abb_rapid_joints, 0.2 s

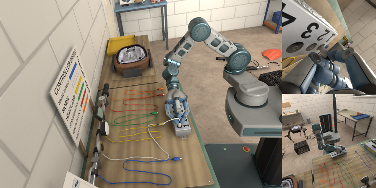R joints 70 -75 43 107 -64 19 -67, 426 161 79, -15 84 -52, -10 51 85, 0, tips 0 18 133, 10 0 157, 0 -20 97, -11 0 157. Torso joints 540. Base. Camera 439 866 790, 17 -78 -60, -98 -12 -12
MoveAbsJ [69.9,-74.8,42.9,107.5,-64.0,19.1,-66.7], vmax, fine, tool0;
g_MoveTo 0.0;
Set_thumb [0.0,18.3,132.7];
Set_index [10.2,0.0,157.2];
Set_middle [0.0,-19.6,97.1];
Set_ring [-10.9,0.0,157.5];
Set_torso [540.5];
Set_base [0.0,0.0,0.0];

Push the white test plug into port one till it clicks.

MoveAbsJ [69.8,-75.0,43.2,107.5,-63.3,19.0,-66.8], vmax, fine, tool0;
Set_thumb [0.0,25.1,126.4];
Set_index [16.2,0.0,157.2];
Set_middle [0.0,-23.4,98.0];
Set_ring [-16.8,0.0,157.5];
